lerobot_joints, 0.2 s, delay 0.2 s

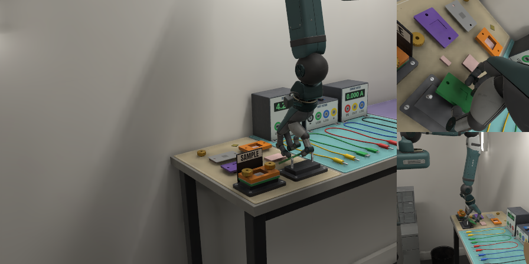R joints 5 81 109 -28 0, 410 -17 26, -34 3 -94, 94 -8 -34, 29, tips 16 17 108, 16 78 109, 6 44 69. Torso joints 900. Camera -325 759 430, 80 -52 -29, -56 -82 -8
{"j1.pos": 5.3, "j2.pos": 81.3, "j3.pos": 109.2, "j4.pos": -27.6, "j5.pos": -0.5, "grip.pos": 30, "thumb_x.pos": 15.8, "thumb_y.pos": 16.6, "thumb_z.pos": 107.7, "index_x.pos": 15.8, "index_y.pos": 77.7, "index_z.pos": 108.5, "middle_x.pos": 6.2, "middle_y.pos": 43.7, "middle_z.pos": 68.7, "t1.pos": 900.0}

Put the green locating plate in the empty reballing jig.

{"j1.pos": 5.2, "j2.pos": 80.9, "j3.pos": 109.5, "j4.pos": -27.4, "j5.pos": -0.4, "grip.pos": 15, "thumb_x.pos": 16.0, "thumb_y.pos": 19.0, "thumb_z.pos": 107.9, "index_x.pos": 16.1, "index_y.pos": 74.8, "index_z.pos": 108.2, "middle_x.pos": 6.2, "middle_y.pos": 43.7, "middle_z.pos": 64.9, "t1.pos": 900.0}
